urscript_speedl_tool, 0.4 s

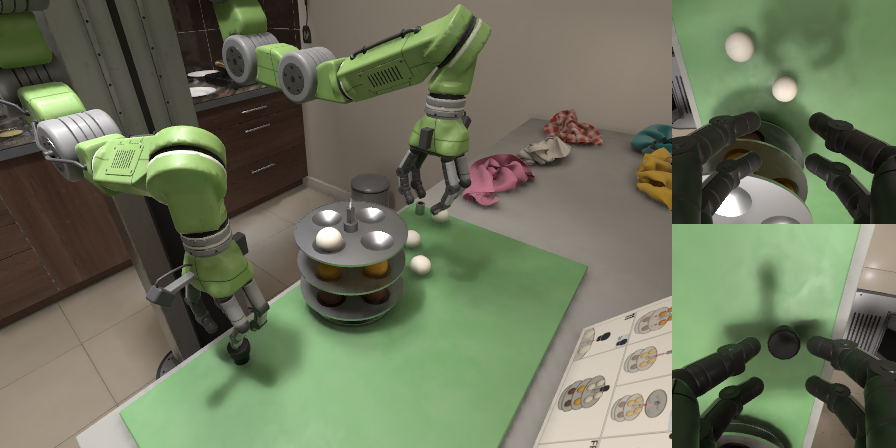R -170 409 363, 0 100 0, -84 0 54, 35, tips 19 -25 147, 18 26 147, -18 25 147, -18 -25 147. L 156 316 560, -6 100 -5, 69 1 -72, 36, tips 19 26 146, 18 -26 146, -18 -26 147, -18 26 146. Base. Camera 503, -2 55 84, 100 3 0

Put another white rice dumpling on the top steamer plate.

speedl(in_tool([0.000, 0.000, 0.000, 0.00, 0.00, 0.00]), a=5) # right
rq_move(184) # right
set_thumb([0.000, 0.000, 0.000]) # right
set_index([0.000, 0.000, 0.000]) # right
set_middle([0.000, 0.000, 0.000]) # right
set_ring([0.000, 0.000, 0.000]) # right
speedl(in_tool([0.014, -0.001, 0.187, 0.01, -0.04, 0.03]), a=5) # left
rq_move(182) # left
set_thumb([0.000, 0.000, 0.000]) # left
set_index([0.000, 0.000, 0.000]) # left
set_middle([0.000, 0.000, 0.000]) # left
set_ring([0.000, 0.000, 0.000]) # left
set_base([0.000, 0.000, 0.000])
